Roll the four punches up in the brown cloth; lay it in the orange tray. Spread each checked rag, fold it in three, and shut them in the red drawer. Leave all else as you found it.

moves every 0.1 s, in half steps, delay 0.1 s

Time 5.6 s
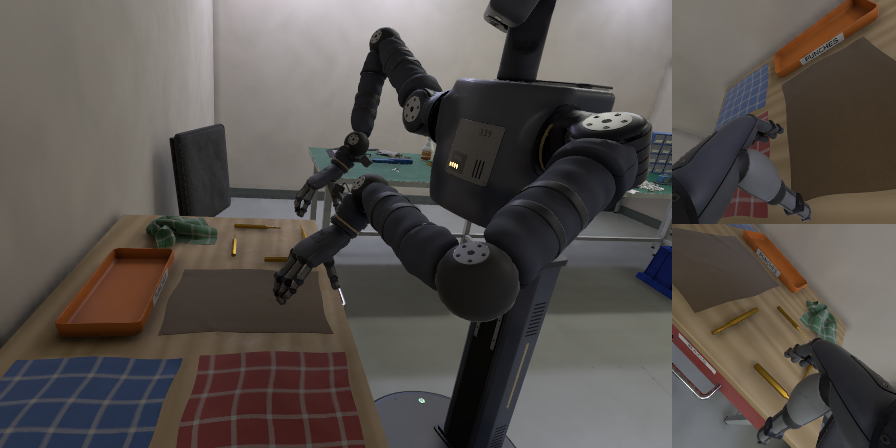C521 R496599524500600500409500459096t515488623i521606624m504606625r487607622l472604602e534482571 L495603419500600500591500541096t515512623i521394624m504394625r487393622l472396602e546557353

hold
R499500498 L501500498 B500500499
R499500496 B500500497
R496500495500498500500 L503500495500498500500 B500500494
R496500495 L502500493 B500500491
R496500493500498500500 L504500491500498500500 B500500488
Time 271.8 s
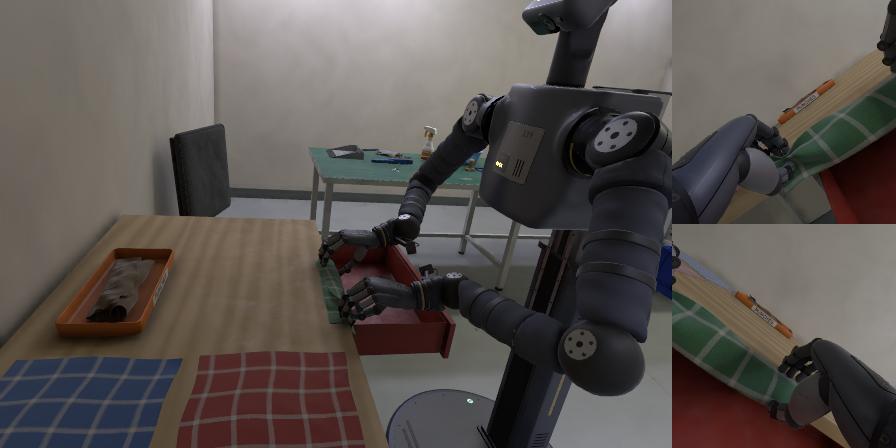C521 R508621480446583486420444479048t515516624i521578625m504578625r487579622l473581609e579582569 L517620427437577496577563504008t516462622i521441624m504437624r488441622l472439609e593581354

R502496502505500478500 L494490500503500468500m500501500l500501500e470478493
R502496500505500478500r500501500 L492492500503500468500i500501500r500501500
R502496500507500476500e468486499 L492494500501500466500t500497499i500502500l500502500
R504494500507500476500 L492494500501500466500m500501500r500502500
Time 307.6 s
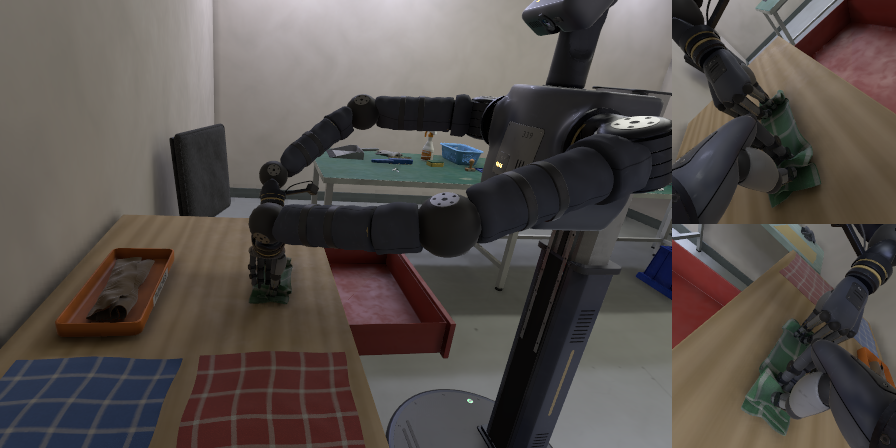C521 R472617473500600499513499401003t514531625i521548625m504550626r487547622l473549609e520528536 L475617442500600501514501401002t514467625i520450625m504450626r487452622l472452610e545551385

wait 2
Rm500493497
Lt503479493
R500500500 L498500500
R500496502t502522493 L500496500
R500490502 L500490500
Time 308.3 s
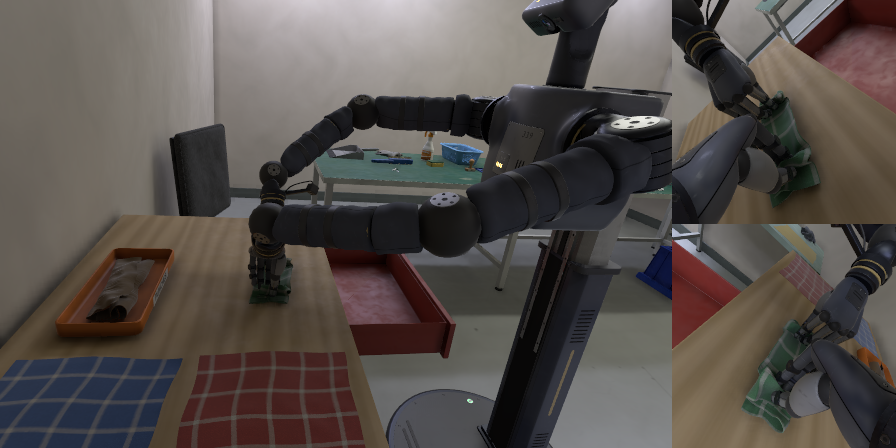C521 R472617473500600499514499401002t515532625i523548625m504550626r487547622l473549609e520528536 L475617442500600501513501401002t514467625i519449626m504450626r487452622l472452610e544551385

R502486502 L500486500e498486494
R502486502 L502484500
R502486502 L504484500
R504486504t502523492 L506488502
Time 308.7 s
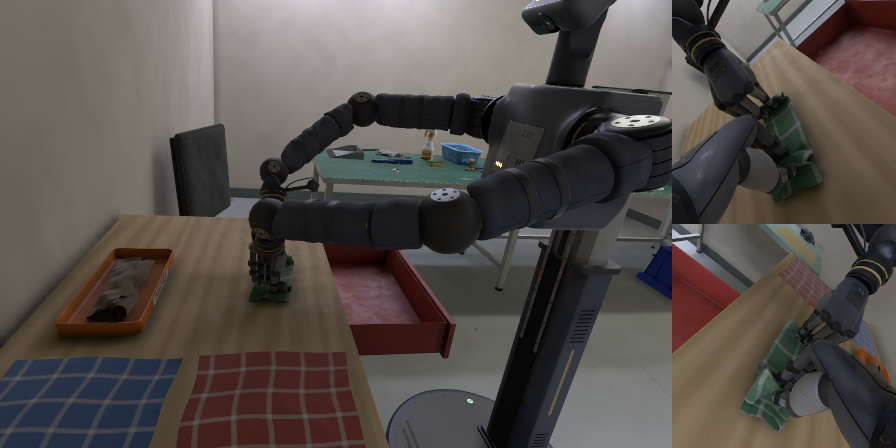C521 R473615473500600499514499401002t515533625i523548625m503550626r487547622l473549609e520526537 L475615442500600501513501401001t514466625i519449626m504451626r487452622l472452610e544549384

R510484506 L508488504
R516486508 L514486508
R520486511e509488530 L522484511
R526486515e511496538 L528484513
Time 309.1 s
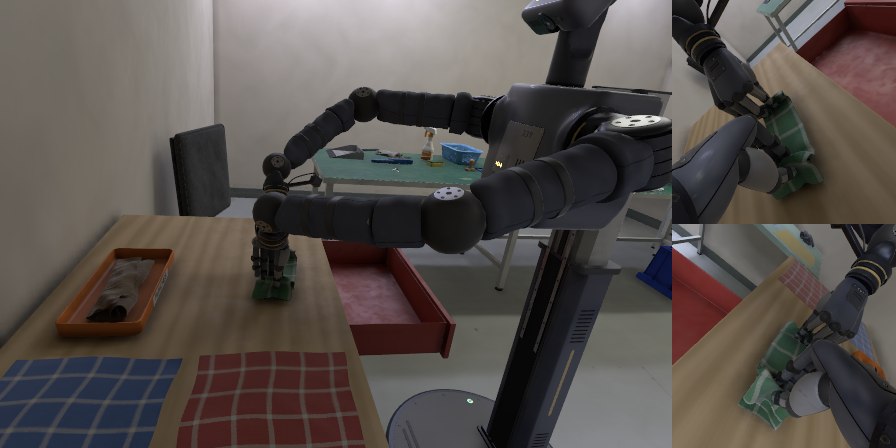C521 R475612475500600499513499401002t515533625i523548625m503550626r487547622l473549609e521523540 L477612443500600501513501401001t514466625i519449626m504451626r487452622l472452610e545548381

R530486515 L530486515
R526486513 L526488515500498500500
R514494508500498500500 L516494508
R504498502
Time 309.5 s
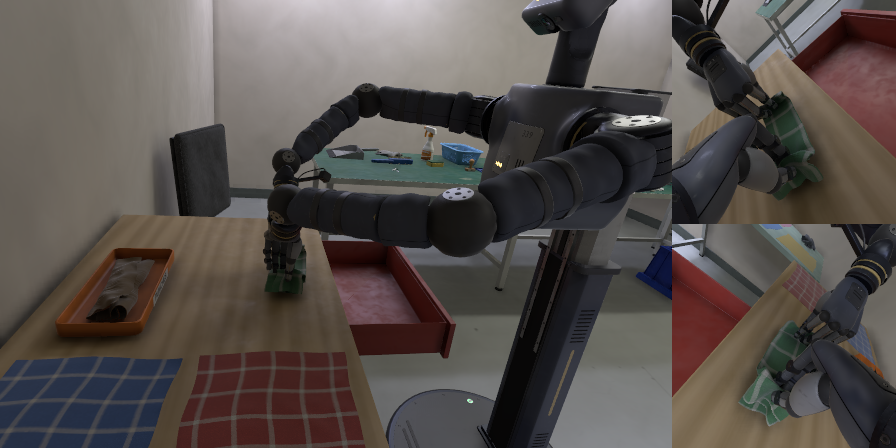C521 R480609477500600499513499401002t515533625i523548625m503550626r487547622l473549609e523520547 L483609446499600501514501401001t514466625i519449626m504451626r487452622l472452610e546547376

hold
hold
hold
R506500502 L506498502
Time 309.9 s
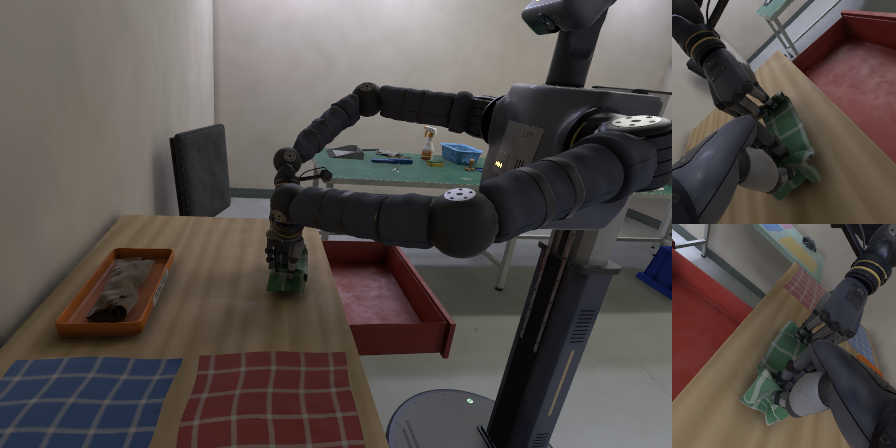C521 R480609478500600499514499401002t515533625i523548625m503550626r487547622l473549609e523520547 L484609447500600501514501401001t514466625i519449626m504451626r487452622l472452610e546547375

R530496517 L532496517
R557494532 L559494530500498500500e509488470
R569492538500498500500e532486563 L571492538
R569494538e536502565 L571492538
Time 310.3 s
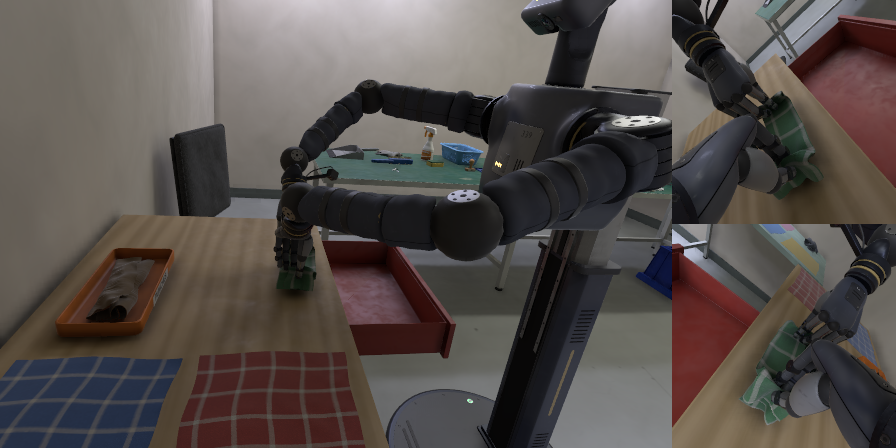C521 R487608481500600499514499401002t515533625i523548625m503550626r487547622l473549609e526518553 L490608450500600501515501401001t514466625i519449626m504451626r487452622l472452610e547546372

R563496536e538500561 L567496536
R561500536e540506559 L563500536
R561500536e544512559 L561502536500498500500
R561502536e545516553 L561502536
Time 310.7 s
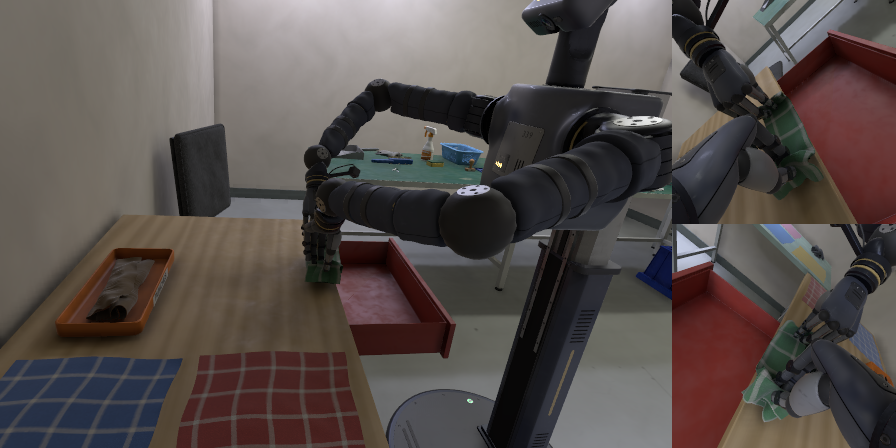C521 R499607488500600499515499401002t515533625i523548625m503550626r487547622l473549609e535518567 L503607457499600501515501401001t514466625i519449626m504451626r487452622l472452610e548543369

R561510538500498500500e547520551 L563510536
R559518538e547522547 L561516538
R553526535e541518537 L555526535
R547532531 L547532531
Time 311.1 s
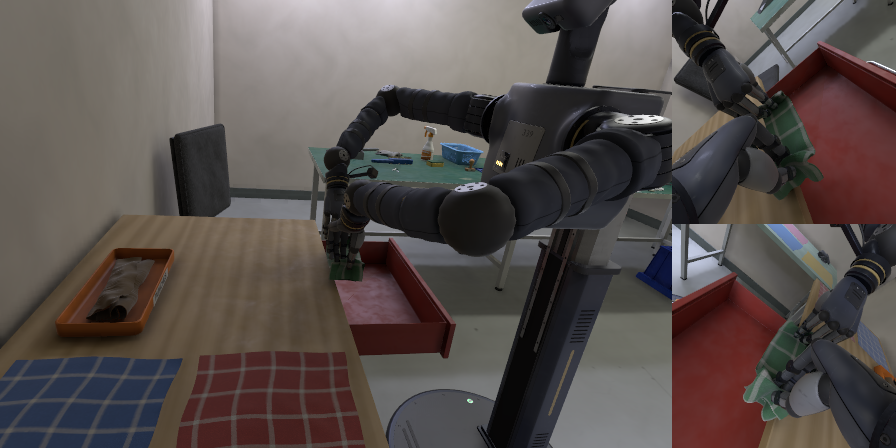C521 R513609496500600499516499401002t515533625i523548625m503550626r487547622l473549609e545522578 L517609465499600501516501401001t514466625i519449626m504451626r487452622l472452610e548543369

R533538523 L533536523
R518544514 L520544515
R510554508 L510556508
R506562506 L506564506
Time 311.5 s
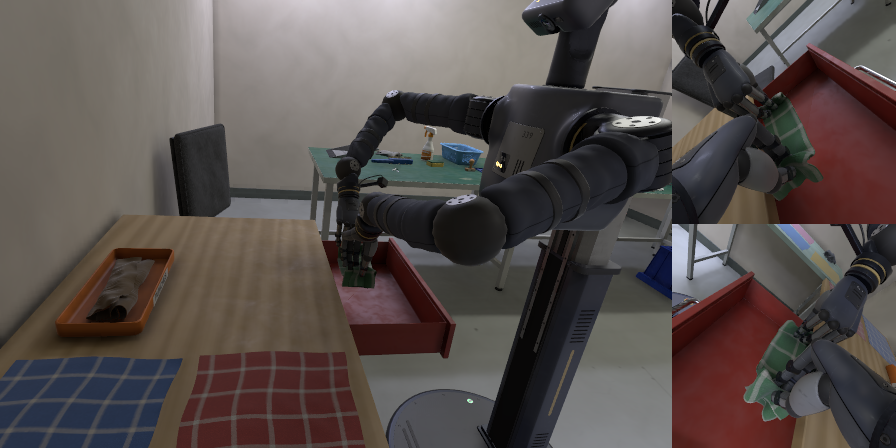C521 R522617503500600499516499401002t515533625i523548625m503550626r487547622l473549609e549525582 L526617472499600501516501401001t514466625i519449626m504451626r487452622l472452610e548549373

R504562504 L504562504
R502556502 L502556502
R500550500 L500550500
R500546500 L500546498
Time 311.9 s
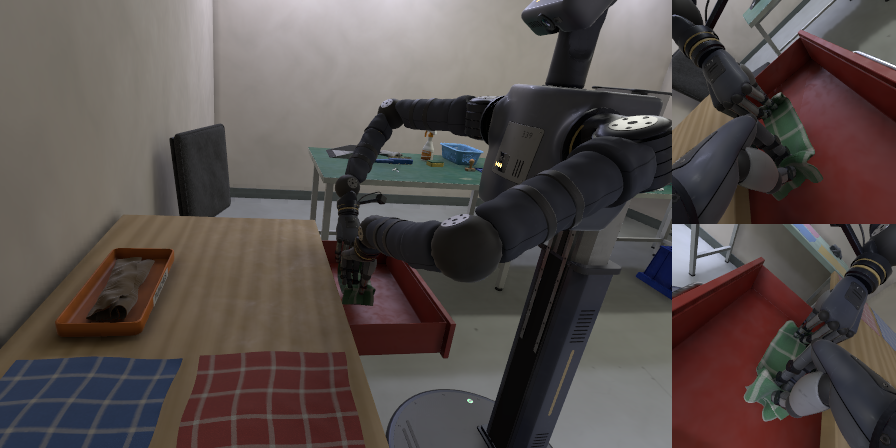C521 R523631503500600499516499401002t515533625i523548625m503550626r487547622l473549609e547532579 L527631473500600501516501401001t514466625i519449626m504451626r487452622l472452610e550557376

R500540500 L500542498
R500534500 L500534500
R500520500 L500520500
L500506500
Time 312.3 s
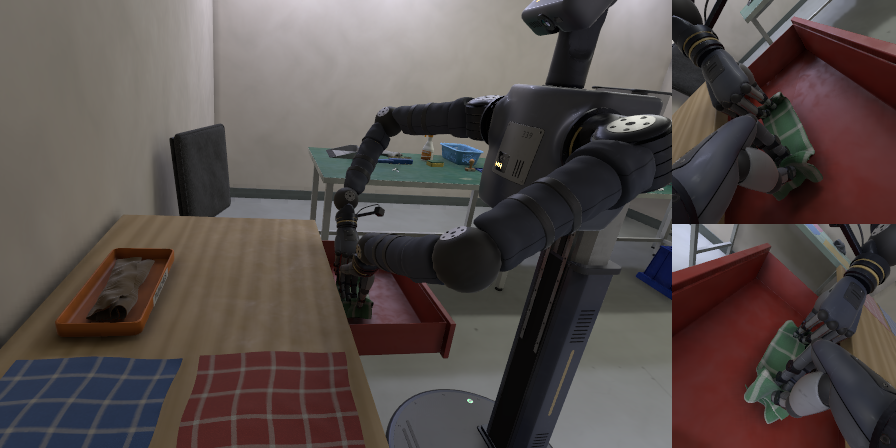C521 R523640503500600499516499401002t515533625i523548625m503550626r487547622l473549609e545538576 L527640472500600501516501401001t514466625i519449626m504451626r487452622l472452610e552562378

R500500500
hold
R500502500 L500500500
R500508500 L498508500
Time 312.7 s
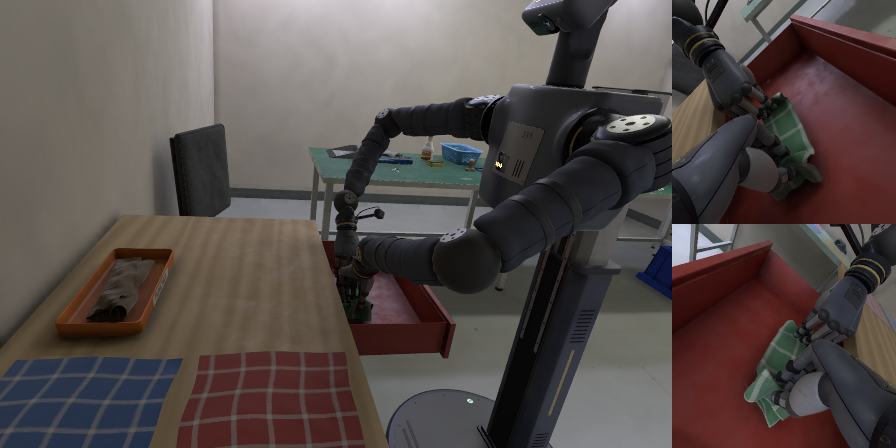C521 R523641503500600499516499401002t515533625i523548625m503550626r487547622l473549609e545538576 L527641473499600501516501401001t514466625i519449626m504451626r487452622l472452610e552562378

R500516498 L498518500
R498520498 L498520500
R498518500 L498518500e500502508
R498514500 L498514500
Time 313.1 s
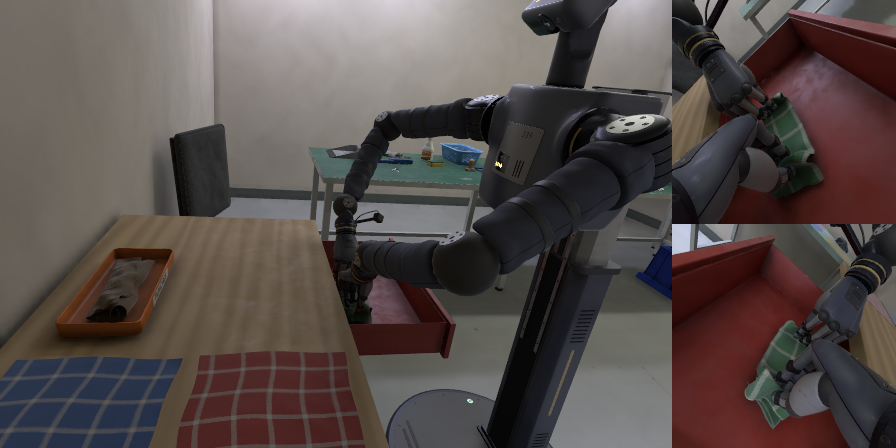C521 R522644503500600499516499401002t515533625i523548625m503550626r488547622l473549609e545540575 L526644473499600501516501401001t514466625i519449626m504451626r487452622l472452610e552564380

R498512500 L498512500
R500512500 L500512500
R500510500 L500510500
R500508500 L500508500
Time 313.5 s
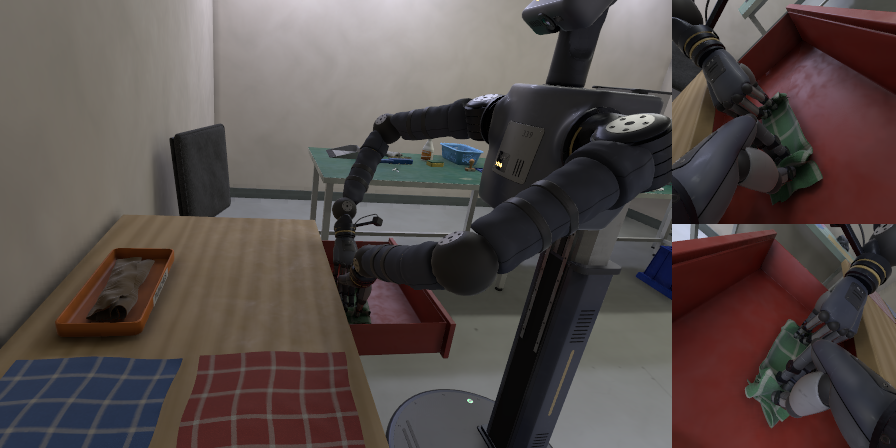C521 R522647503500600499516499401002t515533625i523548625m503550626r488547622l473549609e544542574 L526647473499600501516501401001t514466625i519449626m504451626r487452622l472452610e552564381

R498506500 L500506500
hold
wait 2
R500504502t502519494i497493497m501496497r499503501l498503501 L500504498t503483494i501508497m500503498r500497500l499497501
R500504504t501502498i499511502m500511500r499515502l496516502 L500502496t502499499i502491502m500488501r499486502l497485502
